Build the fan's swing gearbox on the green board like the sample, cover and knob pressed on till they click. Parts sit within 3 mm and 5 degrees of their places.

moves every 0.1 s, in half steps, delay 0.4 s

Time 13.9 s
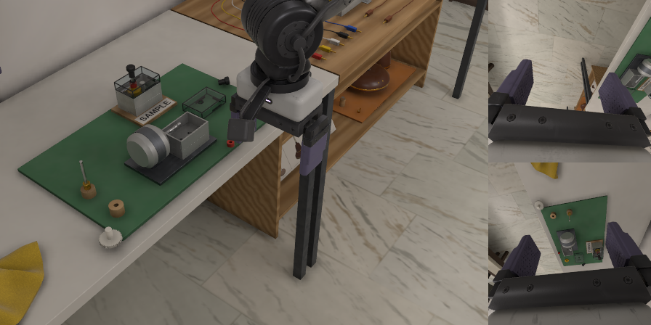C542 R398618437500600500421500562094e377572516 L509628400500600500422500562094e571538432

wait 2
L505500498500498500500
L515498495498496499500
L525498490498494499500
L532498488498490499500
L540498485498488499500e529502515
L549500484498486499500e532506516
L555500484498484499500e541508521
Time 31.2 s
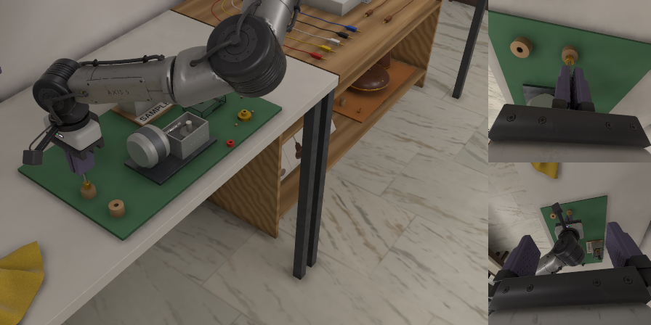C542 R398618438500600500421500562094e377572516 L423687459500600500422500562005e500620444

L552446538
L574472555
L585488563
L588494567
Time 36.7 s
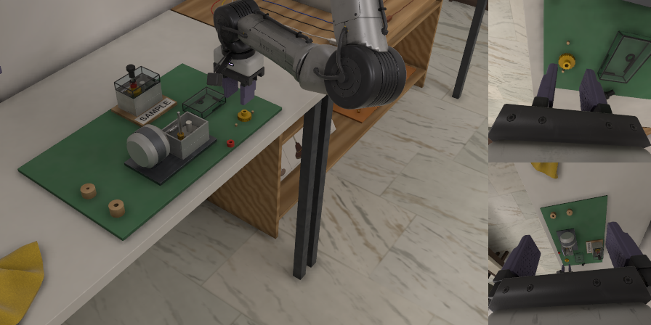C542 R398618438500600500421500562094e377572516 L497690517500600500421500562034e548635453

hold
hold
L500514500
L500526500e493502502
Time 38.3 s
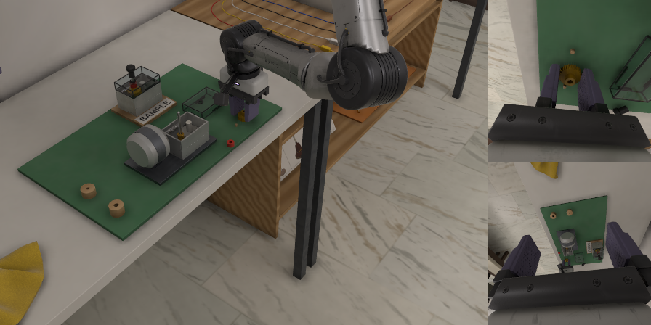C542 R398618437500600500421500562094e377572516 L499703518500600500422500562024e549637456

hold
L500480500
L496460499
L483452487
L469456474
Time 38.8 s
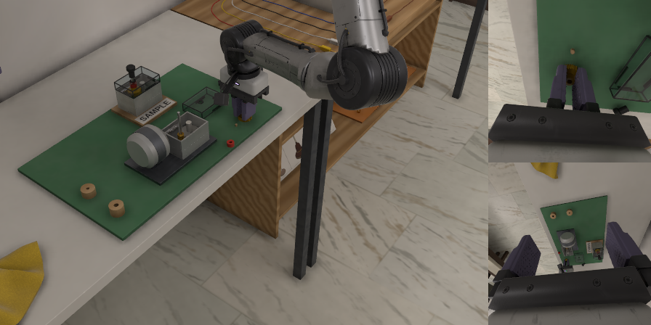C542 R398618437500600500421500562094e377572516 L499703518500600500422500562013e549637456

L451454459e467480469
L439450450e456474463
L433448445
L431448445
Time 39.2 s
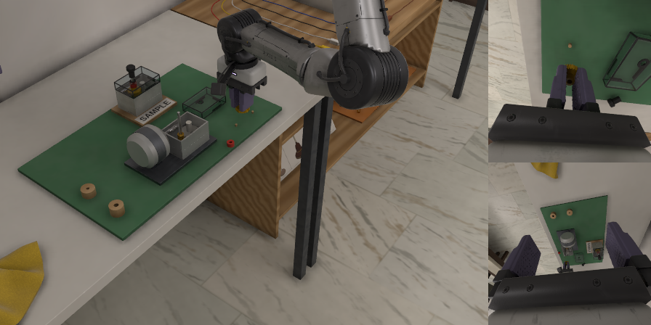C542 R398618438500600500421500562094e377572516 L497695517500600500421500562013e548636455

L431448445
L433450445e454468468
L439454450e458466470
L448462455
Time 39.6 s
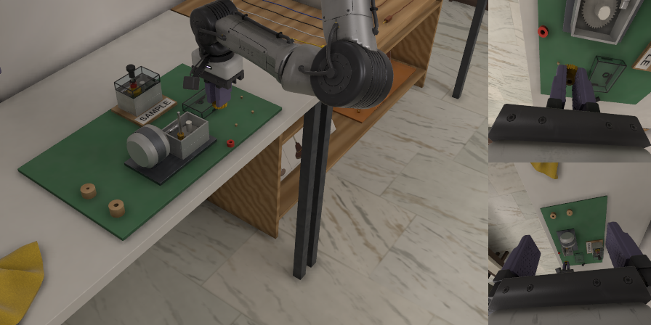C542 R398618437500600500421500562094e377572516 L484684506500600500421500562013e541631448

L462480469
L476502483
L490520492
L497526497
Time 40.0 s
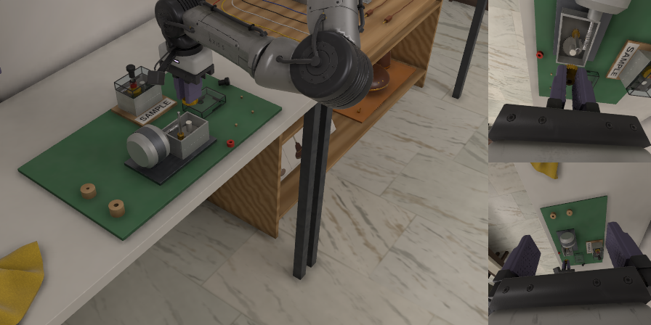C542 R398618437500600500421500562094e377572516 L470674495500600500422500562013e532624441

L500520500
hold
hold
hold
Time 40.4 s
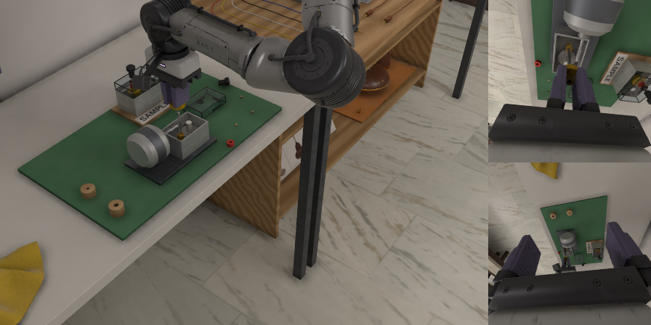C542 R398618437500600500421500562094e377572516 L466675491500600500422500562013e529623440

L503506499
L503512499
L500518500
L500522500
L500530500
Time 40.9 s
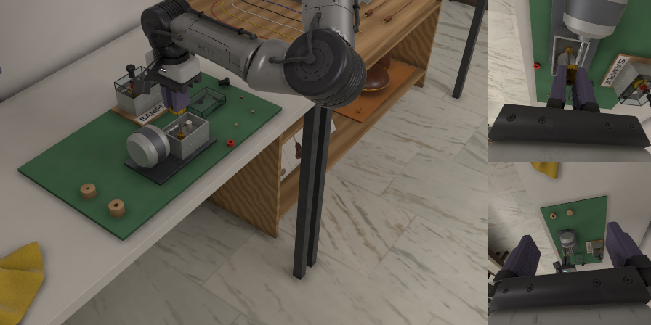C542 R398618437500600500421500562094e377572516 L466676491500600500422500562013e529623440

L500538500
L500540500
L500540500
L500532500
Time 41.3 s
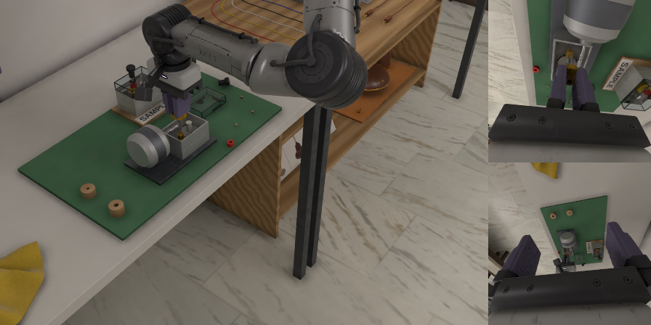C542 R398618437500600500421500562094e377572516 L466681491500600500422500562013e530625441

L500524500500500500510e497502503
L500512500500500500506
hold
hold
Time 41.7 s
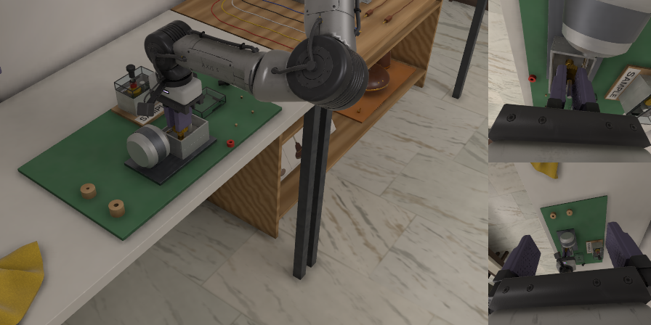C542 R398618437500600500421500562094e377572516 L466689491500600500421500562013e531627444

hold
hold
hold
hold
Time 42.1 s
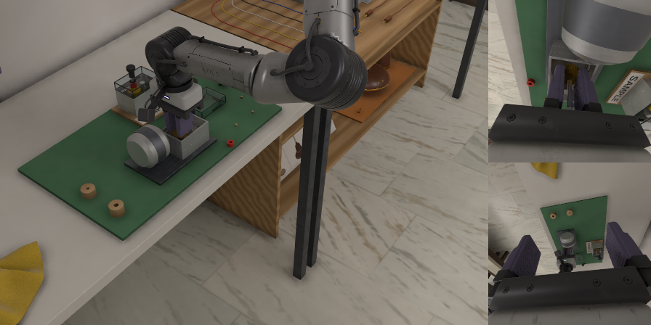C542 R398618437500600500421500562094e377572516 L466692491500600500422500562021e530628444

L500476500
L500452500
L500432500
L504428500500504500515
L516446502500510500500
L530474505500518500500
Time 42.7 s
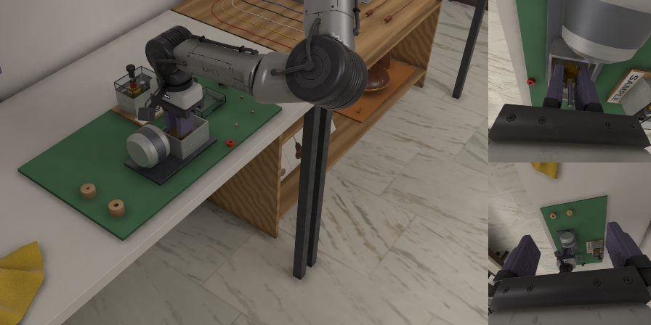C542 R398618438500600500421500562094e377572516 L466690491500600500422500562019e530627444

L548506509500526500500e526486488
L559526509500532500500
L562538510500536500500
L564540511500536500500
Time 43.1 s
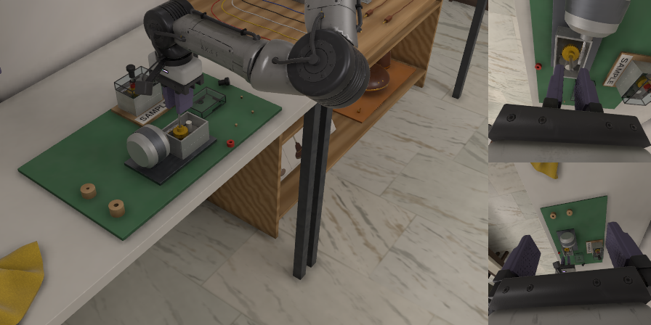C542 R398618437500600500421500562094e377572516 L467676491500600500424500564019e531623440

L564542511500534500500
L560542509501532498500
L545550506500526500500
L528560504500516500500
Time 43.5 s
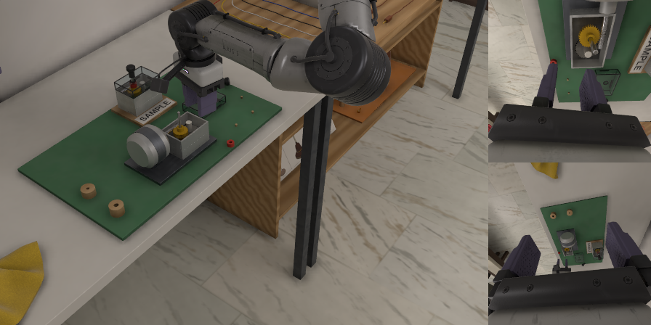C542 R398618437500600500421500562094e377572516 L479680493500600500440500580034e538621439

L514556503500508500500e500512511
L504540501
L498520499
L500508500
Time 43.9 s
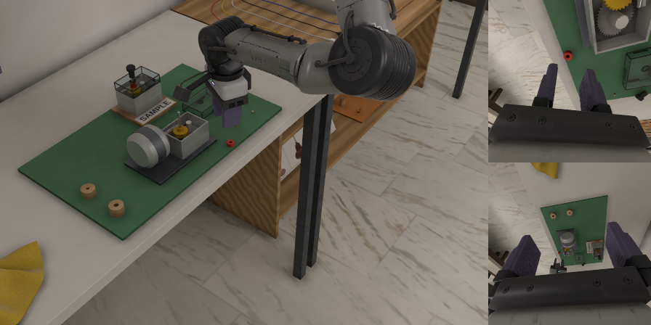C542 R398618437500600500421500562094e377572516 L491690495500600500460500592034e546621440

hold
hold
L498512499
L498526499
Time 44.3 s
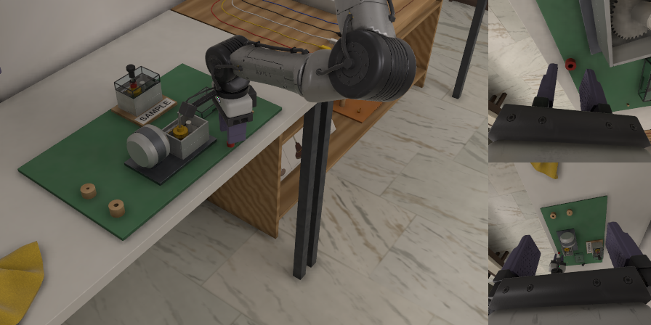C542 R398618437500600500421500562094e377572516 L492699495500600500463500593034e546623441

L498530499
L500524500
L500512500
L500504500
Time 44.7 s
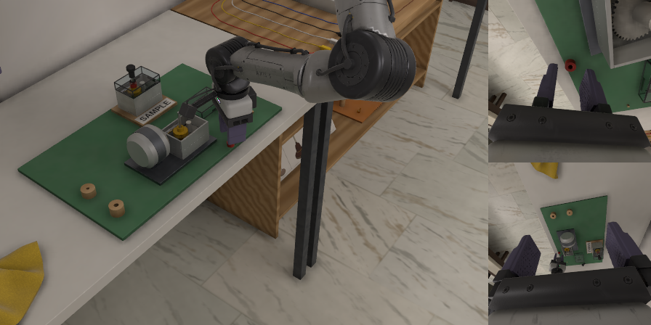C542 R398618437500600500421500562094e377572516 L492700495500600500463500593034e546623442

hold
L500500500500500500466
L500500500
hold
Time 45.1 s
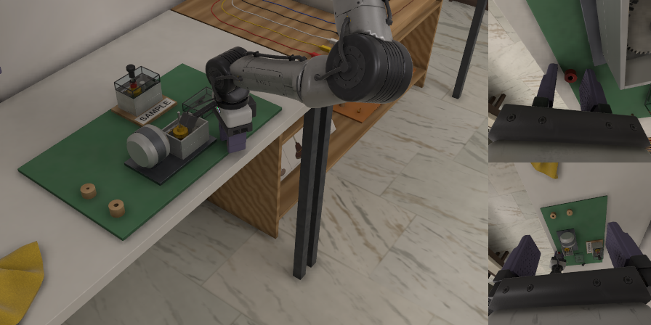C542 R398618437500600500421500562094e377572516 L492705495500600500463500593034e546625443

hold
hold
hold
hold
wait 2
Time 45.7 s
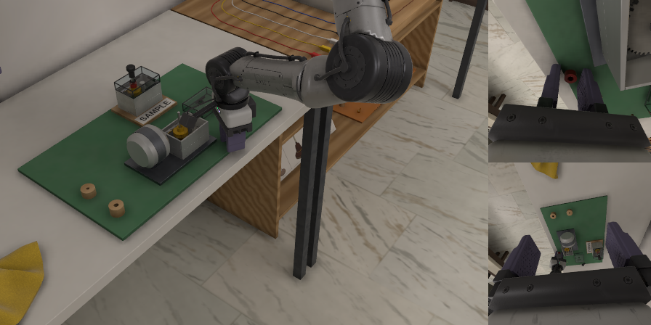C542 R398618437500600500421500562094e377572516 L492705495500600500463500593022e546625443

hold
L500480500
L500454500
L499430497e501474479
L496416499499498497500e498472476
L485414499499490497500e490476479
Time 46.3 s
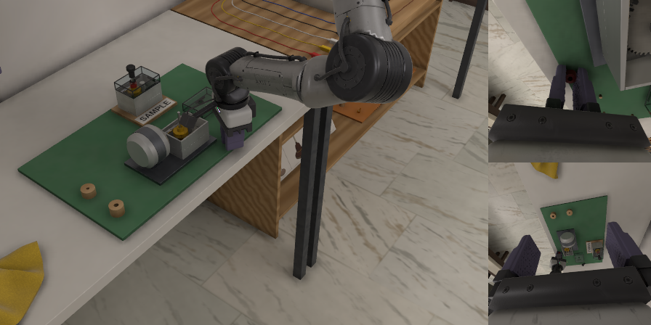C542 R398618437500600500421500562094e377572516 L492705495500600500463500593014e546625443

L471424498500482500500e482484485
L455446496500474500500
L444466495500470500500
L441482493500466500500
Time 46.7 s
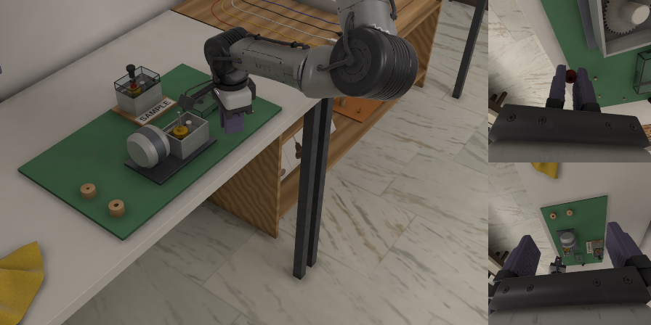C542 R398618437500600500421500562094e377572516 L492691495500600500463500593014e547621440

L443490494500466500500
L443492494500466500500
L444494495500468500500
L455496494500474500500
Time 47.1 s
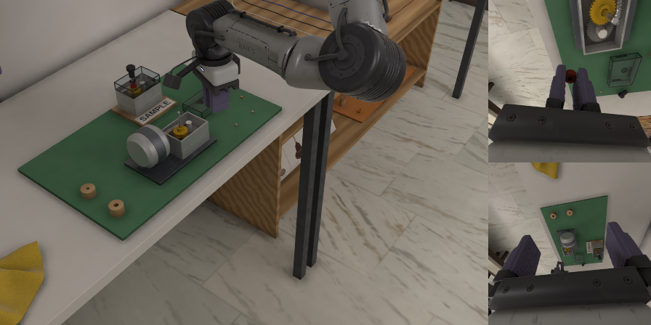C542 R398618437500600500421500562094e377572516 L483679494500600500447500585014e541620438

L470498495499482502500
L484506498499490502500
L492514499
L498512499500498500500
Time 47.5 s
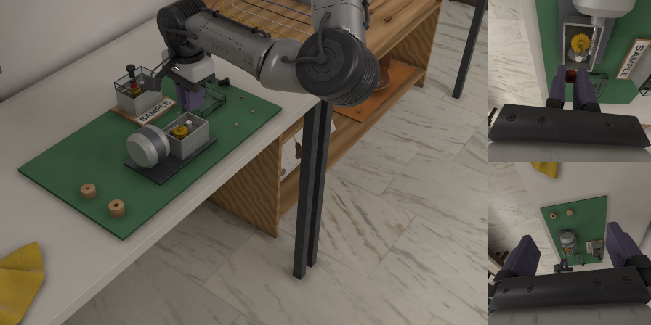C542 R398618437500600500421500562094e377572516 L471677493501600500428500569014e533623440

hold
hold
L500500500
hold
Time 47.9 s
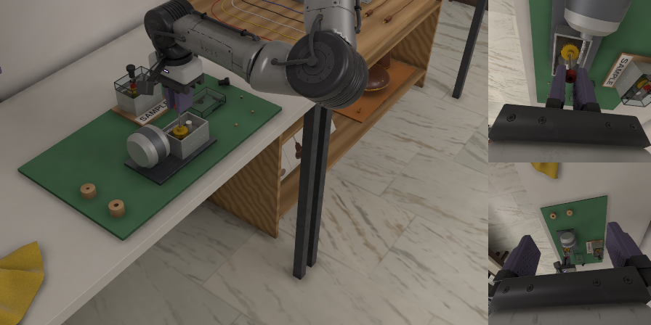C542 R398618437500600500421500562094e377572516 L466678492500600500422500562014e530625441

L499506502
L499512502
L500518500e497500501
L500522500
L498530499
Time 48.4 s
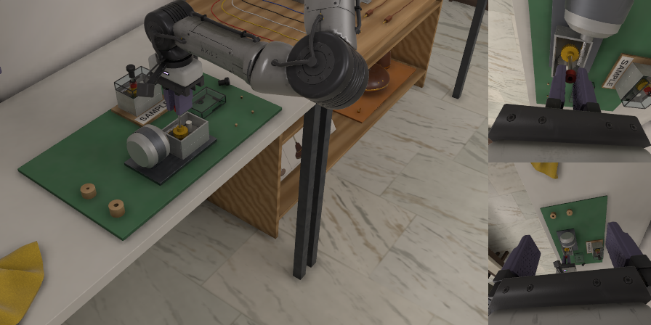C542 R398618437500600500421500562094e377572516 L467679492500600500421500562014e530625442

L500536500
L502532501
L500524500500500500512
L500512500
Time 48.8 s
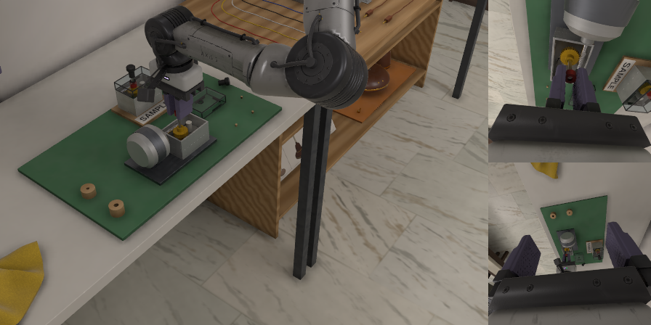C542 R398618437500600500421500562094e377572516 L466682492500600500421500562014e530626442

hold
hold
L500500500
hold
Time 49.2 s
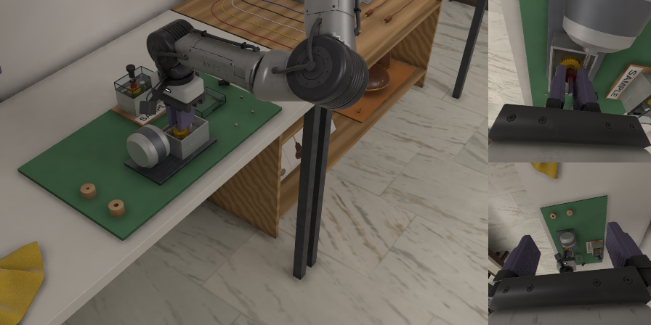C542 R398618437500600500421500562094e377572516 L467689492500600500421500562014e531628444

hold
hold
L500480500
L500456500
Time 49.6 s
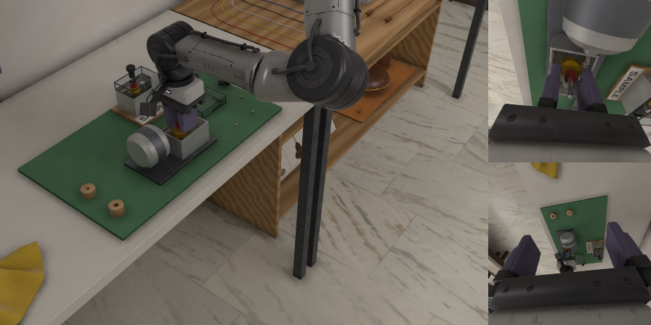C542 R398618437500600500421500562094e377572516 L467689492500600500421500562026e531628444

L499440502
L502436507500500500540e489480483
L505454521500500500540
L510482538500500500540
L515512559500500500540
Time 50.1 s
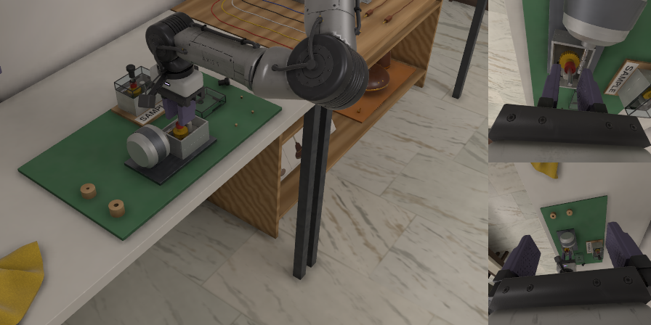C542 R398618437500600500421500562094e377572516 L467683492500600500421500562026e531627443

L518534573501500498540
L522546580501500498536
L521546582e488546549
L523546583e488544551
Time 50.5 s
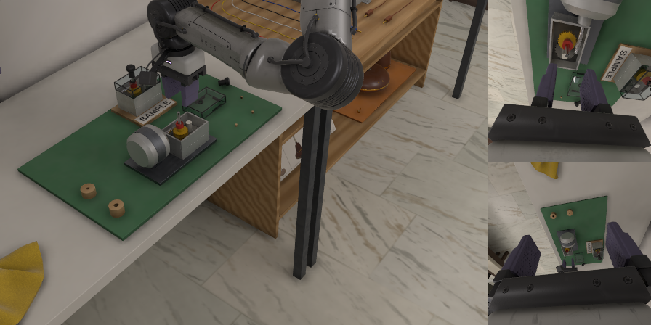C542 R398618437500600500421500562094e377572516 L468676498500600500421500562039e528626442

L520544580e491542552
L516538566e495534547
L514530550e498524535
L507526526
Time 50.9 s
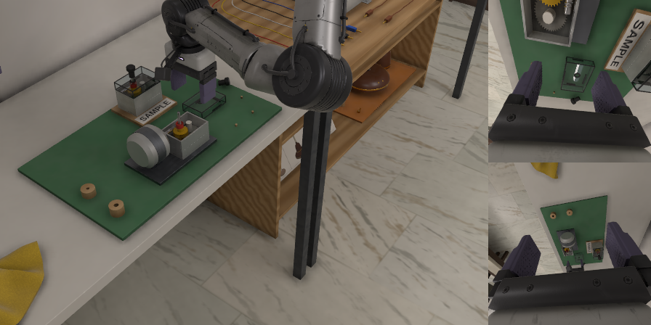C542 R398618437500600500421500562094e377572516 L472685515501600500421500562075e526635452

L503522510
L501514503
L500504500
hold
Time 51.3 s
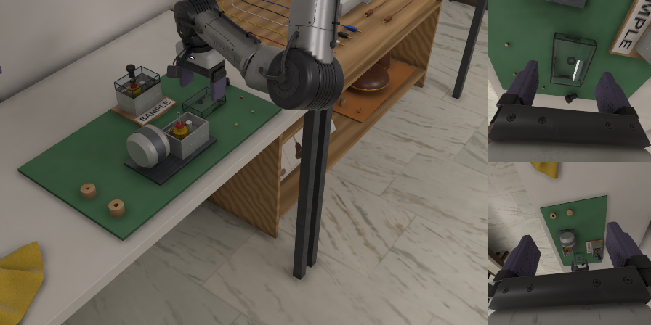C542 R398618438500600500421500562094e377572516 L476693528501600500421500562080e524643462

hold
hold
L500516500
L500532500
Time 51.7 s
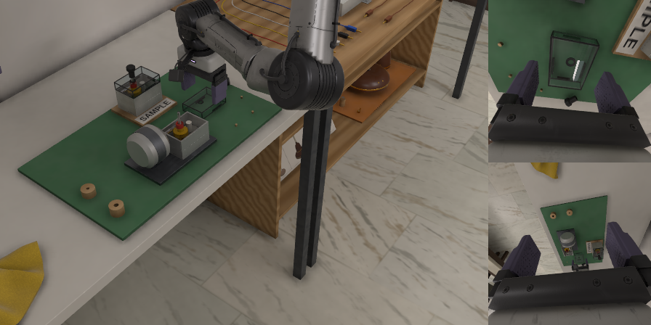C542 R398618438500600500421500562094e377572516 L476695529500600500421500562080e525644464

L500536500
L500528500
L500516500
hold
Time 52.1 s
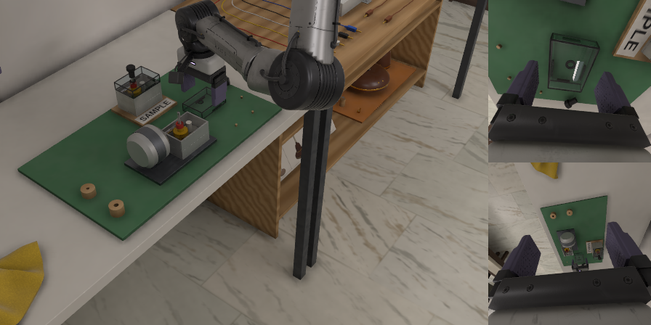C542 R398618437500600500421500562094e377572516 L476698528501600500421500562080e525644464

hold
L500500500499500502460
L500500500499500502460
L502502501500500500460
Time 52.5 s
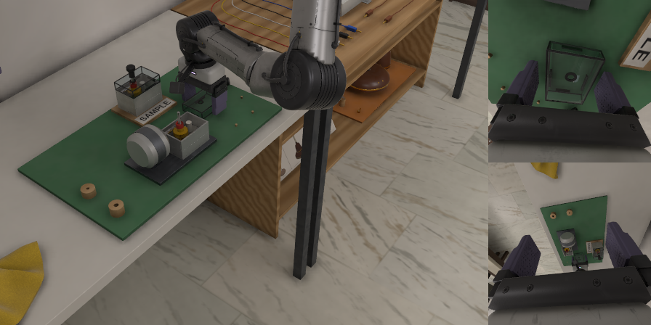C542 R398618437500600500421500562094e377572516 L476703528501600500421500562080e526645465

hold
L500500500500500500460
L500500500500500500460
L500500500500500500490
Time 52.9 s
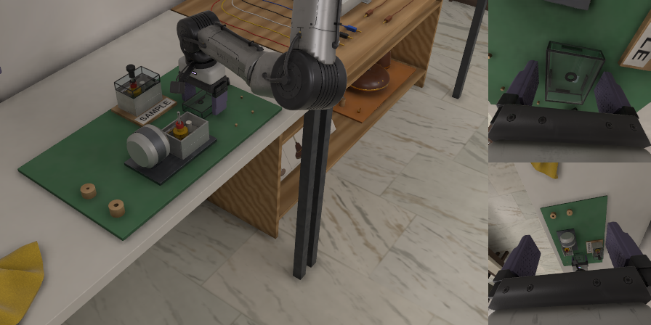C542 R398618437500600500421500562094e377572516 L476703528500600500421500562078e526645465

L500500500500500500490
L500500500500500500490
hold
hold
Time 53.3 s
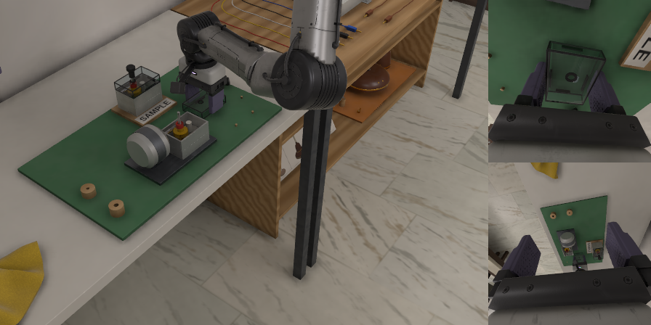C542 R398618437500600500421500562094e377572516 L476703528500600500421500562058e526645465

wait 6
L500476500e493494491
L498450499e491490484
L498428493e490488481
L497416484e490484475
L491424460
L484440432
L479454411
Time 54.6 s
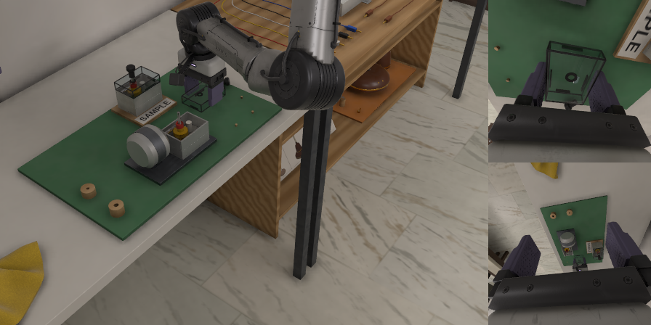C542 R398618437500600500421500562094e377572516 L476696528500600500421500562058e525644464

L477460406e515448437
L477464406e516444440
L479468413e517448449
L485478431
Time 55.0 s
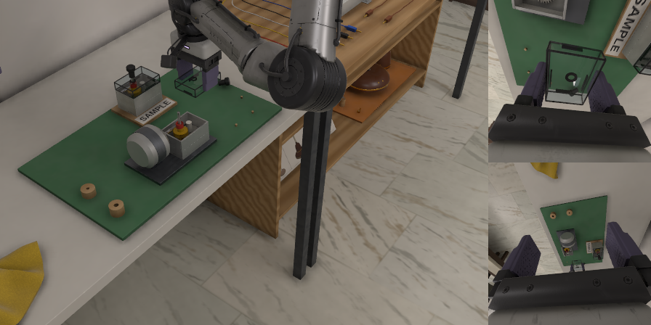C542 R398618438500600500421500562094e377572516 L473681518500600500421500562058e525639456

L488492451
L493518474
L497538490
L500544500
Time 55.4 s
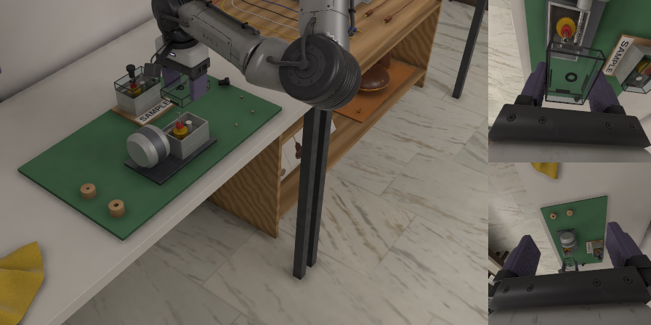C542 R398618437500600500421500562094e377572516 L469673499500600500421500562058e528627444

L502538501
L500522500
hold
hold
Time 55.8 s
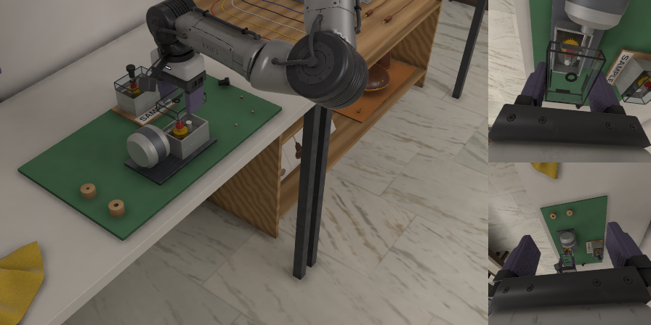C542 R398618437500600500421500562094e377572516 L468678494500600500421500562058e530625442

hold
L500504500
L500510500
L500514500
L500516500
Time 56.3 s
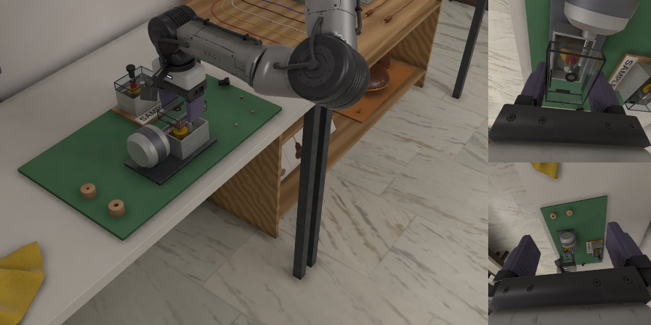C542 R398618437500600500421500562094e377572516 L468682494500600500421500562058e531627443

L500520500
L502522501
L502520501
L500516500e498500499
